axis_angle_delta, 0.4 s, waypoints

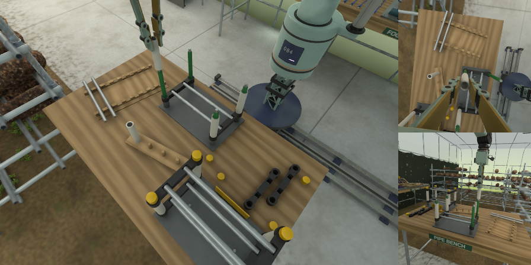R 896 -235 358, 1 0 -100, -100 0 -1, 27. Camera 1248 312 777, -39 -36 -85, -69 72 1

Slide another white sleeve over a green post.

position: 0.0 0.0 -11.4; rotation: -0.28 -0.96 -0.05 0.3; gripper: 0.1
